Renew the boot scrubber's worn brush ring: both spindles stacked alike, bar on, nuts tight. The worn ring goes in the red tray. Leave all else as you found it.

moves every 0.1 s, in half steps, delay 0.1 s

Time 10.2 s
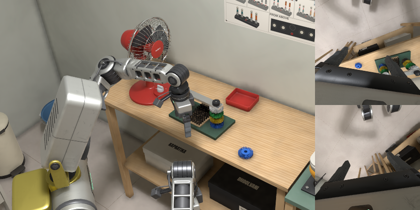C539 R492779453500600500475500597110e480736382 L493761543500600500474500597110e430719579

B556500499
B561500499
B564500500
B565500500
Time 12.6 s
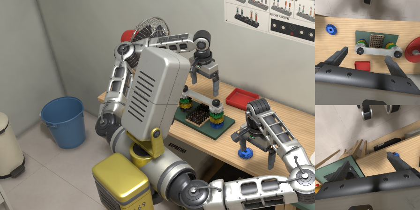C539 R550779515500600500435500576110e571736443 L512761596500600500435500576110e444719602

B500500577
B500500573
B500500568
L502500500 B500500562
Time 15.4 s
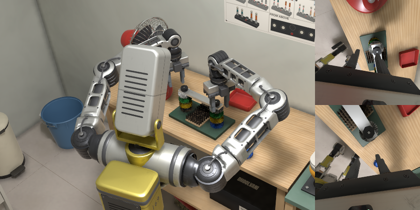C539 R527774579500600500596500529047e564725516 L488772621500600499597500526045e423730590

R496502543500608498500 L533514513500594500500
R496502543500608500500e466486527 L523508512500570500500
R496502543500606500500e466486523 L515506509500544498500
R498502538500600500500 L508504503500522498500
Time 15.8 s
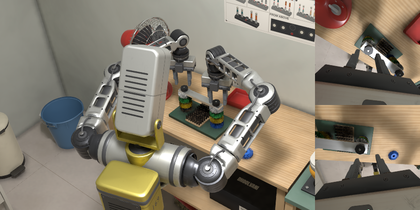C539 R526774588500600500587500451047e558722522 L494774624500600500595500467045e433732588

R497502534502590500500
R498502526502568500500
R498500516500542500500
R499500508500520500500
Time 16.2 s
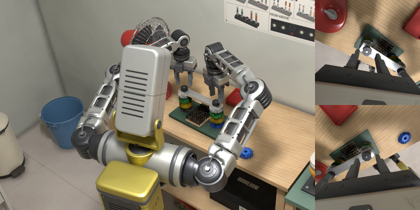C539 R526774594500600500546500411047e552721526 L495775624500600500592500461045e434733588

hold
hold
hold
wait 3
R498506498 L498504500500496500500
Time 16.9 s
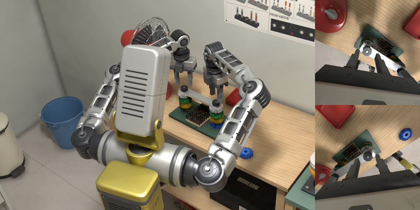C539 R526774595500600500541500409047e551721527 L495775624500600500592500462045e434733588

R498512496500502500500 L496510500502494502500
R498524496 L498522500
R500530498 L500530500500498500500
R500528500 L500528500
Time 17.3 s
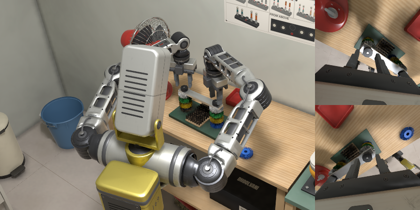C539 R525778594500600500540500408047e551722527 L494778624499600501593501464045e433734589

R500520500 L500518500
L500508500
R500502500500500500460 L500502500500500500460
R500500500500500500460 L500500500500500500460
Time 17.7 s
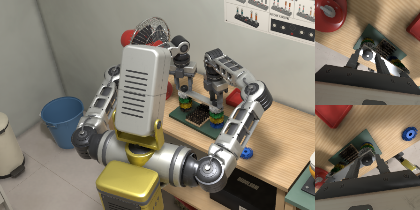C539 R525782594500600500540500408044e552724527 L494781624500600500594500465045e432736589

R500500500498500500470 L500500500500500500469
hold
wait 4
R500500500500484498500 L500500500500482500500
R500500500500462498500 L500500500500460500500
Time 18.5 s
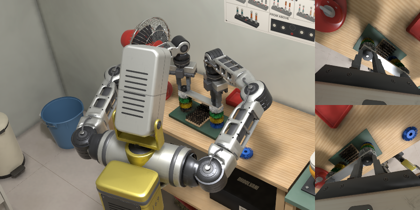C539 R525782595500600500540500408029e552724528 L494781624500600500594500465029e432736589

R500500500500430500500 L500500500500428500500e500494498
R500500500500406500500 L500500500500402500500
R500500500500394500500 L498500500500390500500
R500500500500392500500 L498500500500388502500e502494498
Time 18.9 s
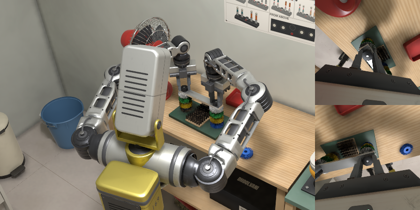C539 R525782595500600500577500436029e553726528 L494781624500600500599500512029e432736589

R500500500500392500500 L498500500500388502500
R500500500500392500500 L498500500500386502500
R500500500500394500500 L498500500500386502500e502494498
R500500500500394500500 L498500500500388502500
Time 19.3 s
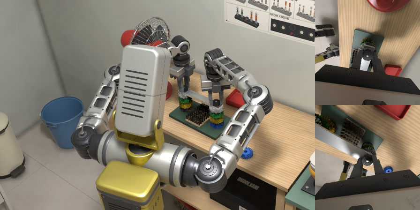C539 R525781595500600500599500510029e554729528 L494781624500600500558500582029e432735589

R500500500500392500500 L498500500500388502500
R500500500500392500500e502504500 L500500500500386502500e504494496
R500500500500392500500 L500500500500386500500
R500500500500392500500 L498500500500388500500
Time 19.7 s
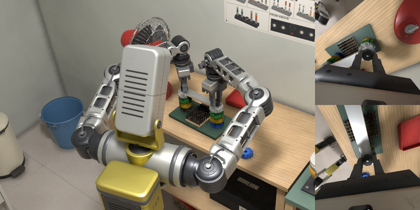C539 R525781595500600500563500578029e554731529 L495781624500600500478500598029e432734589

R500500500500392500500 L498500500498388500500e502494500
R500500500500394500500 L500500500498388500500
R500500500500394500500 L500500500500388500500
R500500500500392500500 L500500500500386500500e502492498
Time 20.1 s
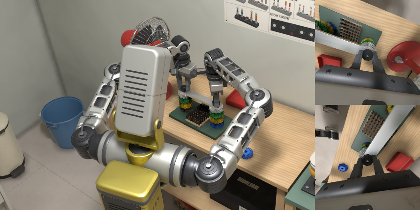C539 R525781595500600500488500599029e555733529 L494781624500600500413500550029e432733589

R500500500500392500500 L500500500498386500500
R500500500500392500500 L500500500500388500500
R500500500500392500500 L500500500500388500500e500490498
R500500500500392500500 L500500500500388500500
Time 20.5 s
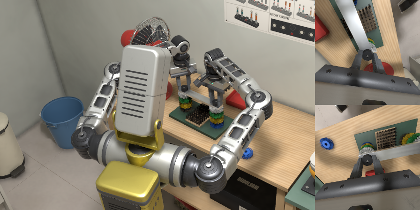C539 R525781595500600500421500561029e555735529 L494781624501600500405501469029e432731588

R500500500500394500500 L500500500500388500500
R500500500500400500500 L500500500500394500500e502492496
R500500500500436500500 L500500500500432500500
R500500500500476500513 L500500500500476500513
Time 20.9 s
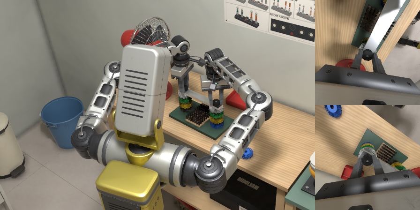C539 R525781595500600500401500489029e555736530 L494781624500600500457501410029e432730588

hold
L500500500500500500500
hold
hold
hold
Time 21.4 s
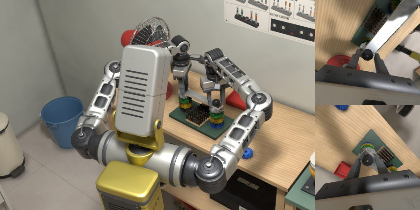C539 R525781595500600500402500478042e555736530 L494781624500600501467501406042e432729587

R500500500500548500500e500490498 L500502500498548500500
R500498500500596500500 L500502500498596502500
R500498500500614500500 L500500498500616500500
R500500500500616500500 L500500498500616500500
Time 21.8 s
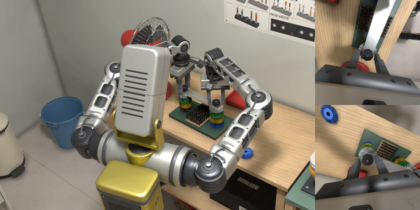C539 R525781595500600500403500523042e555735529 L494781624500600500429500429042e433730588

R500500500500616500500 L498500500500616500500e500504502
R500500500500616500500 L500500502500616500500
R500500500500616500500 L500498500500616500500
R500500500500616500500e498486496 L500500500500616500500e500504502
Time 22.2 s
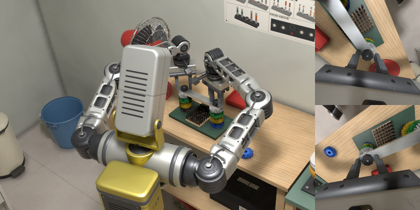C539 R525781595500600500453500588042e555734529 L494781624500600500400500507042e432732588

R500500500500616500500 L500500500500616500500
R500500500502616500500 L500500500500616500500
R500500500500616500500 L500502500500616500500e498504502
R500500500500616500500 L500502500500616500500
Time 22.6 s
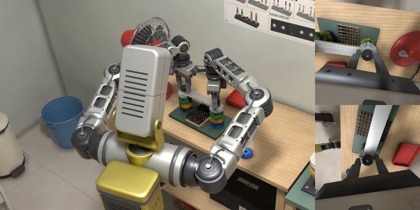C539 R525781595500600500536500593042e554731529 L494781624500600500440500580042e432733589

R500500500500616500500 L500498500500616500500
R500500500500616500500 L500500500500616500500e502502502
R500500500500616500500 L500500502500616500500
R500500500500616500500 L500500500500616500500
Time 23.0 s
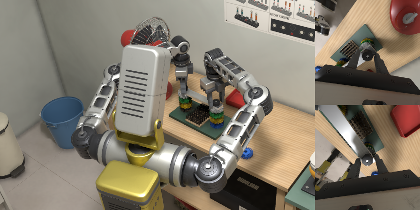C539 R525781595500600500594500533042e554729528 L494781624500600500522500598042e432734589

R500500500500614500500e494482497 L500500500500614500500
R500500500500616500500 L500500500500614500500
R500498500500616500500 L500500500500616500500e500500500
R500500500500616500500 L500500500500616500500
